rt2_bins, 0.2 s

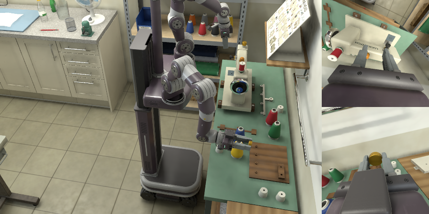R 466 -397 224, 99 -11 -2, -11 -99 0, 37. L 298 250 377, 14 4 -99, -16 99 2, 43. Base. Camera 317 -1484 1418, -18 72 -67, 98 21 -4

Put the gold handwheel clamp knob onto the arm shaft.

0 128 142 133 108 115 142 181 128 128 128 128 128 128 138 128 128 128
